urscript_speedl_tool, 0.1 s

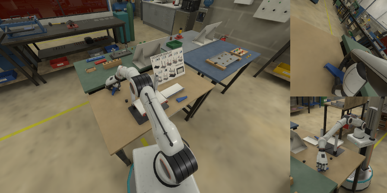R -319 756 732, 1 99 15, -100 -1 8, 14, tips 24 40 154, 25 88 156, 9 64 89, -14 61 80, -31 59 72. Base. Head -11 49. Camera 756, 0 76 65, 100 0 0

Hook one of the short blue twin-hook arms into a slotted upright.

speedl(in_tool([-0.005, 0.000, -0.029, 0.00, 0.00, 0.00]), a=5)
rq_move(255)
set_thumb([0.000, 0.000, 0.000])
set_index([0.000, 0.000, 0.000])
set_middle([0.000, 0.000, 0.000])
set_ring([0.000, 0.000, 0.000])
set_little([0.000, 0.000, 0.000])
set_base([0.000, 0.000, 0.00])
set_head([0.00, 0.00])
